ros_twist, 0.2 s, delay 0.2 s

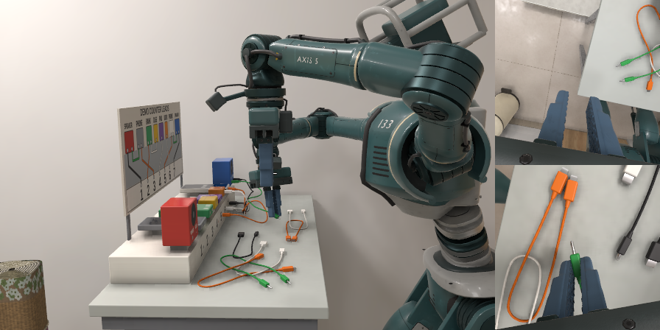R 377 -197 55, -11 17 -98, 85 52 0, 9. L 364 329 242, 0 0 -100, 0 -100 0, 22. Base. Camera 311 1212 392, 10 -99 -14, -100 -9 -3

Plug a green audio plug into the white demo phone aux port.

right_twist: {linear: {x: 0.044, y: -0.089, z: 0.130}, angular: {x: 0.00, y: -0.03, z: -1.11}}
right_gripper: {position: 0.000}
left_twist: {linear: {x: 0.000, y: 0.000, z: 0.000}, angular: {x: 0.00, y: 0.00, z: 0.00}}
left_gripper: {position: 0.022}
cmd_vel: {linear: {x: 0.000, y: 0.000}, angular: {z: 0.00}}
